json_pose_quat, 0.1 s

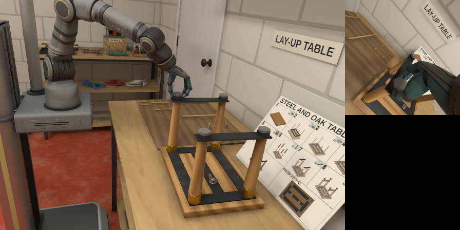R 470 -278 264, 1 1 -100, 100 -2 1, 28, tips 11 17 104, 19 58 105, 5 58 105. Base. Camera 167 -1115 571, 30 87 -40, 95 -29 9
{"arm": {"position": [0.470, -0.278, 0.264], "rotation": [0.001, 0.714, 0.700, 0.004], "gripper": 0.028, "thumb": [0.011, 0.017, 0.104], "index": [0.019, 0.058, 0.105], "middle": [0.005, 0.058, 0.105]}, "base": [0.000, 0.000, 0.000]}

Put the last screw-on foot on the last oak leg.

{"arm": {"position": [0.469, -0.277, 0.263], "rotation": [0.003, 0.881, 0.473, 0.002], "gripper": 0.013, "thumb": [0.014, 0.031, 0.102], "index": [0.019, 0.052, 0.104], "middle": [0.005, 0.051, 0.103]}}
